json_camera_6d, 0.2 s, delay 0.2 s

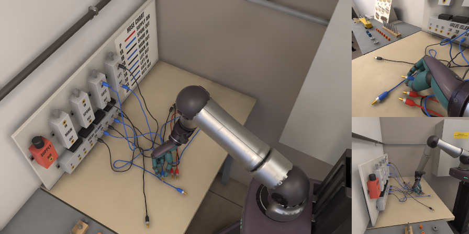R -53 222 1388, 4 96 27, -100 4 -2, 3, tips 15 34 124, 16 58 125, 7 45 64, -10 43 57, -21 41 52. Base. Camera 1280, 0 -59 -80
{"arm": {"position": [-0.053, 0.222, 1.388], "rotation": [0.035, 0.273, -0.961, -0.999, 0.044, -0.023], "gripper": 0.003, "thumb": [0.015, 0.034, 0.124], "index": [0.016, 0.058, 0.125], "middle": [0.007, 0.045, 0.064], "ring": [-0.010, 0.043, 0.057], "little": [-0.021, 0.041, 0.052]}, "base": [0.000, 0.000, 0.000]}

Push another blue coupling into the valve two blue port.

{"arm": {"position": [-0.071, 0.222, 1.389], "rotation": [-0.258, 0.234, -0.937, -0.947, -0.255, 0.197], "gripper": 0.000, "thumb": [0.015, 0.039, 0.123], "index": [0.016, 0.053, 0.124], "middle": [0.007, 0.045, 0.065], "ring": [-0.010, 0.042, 0.058], "little": [-0.021, 0.041, 0.053]}, "base": [0.000, 0.000, 0.000]}
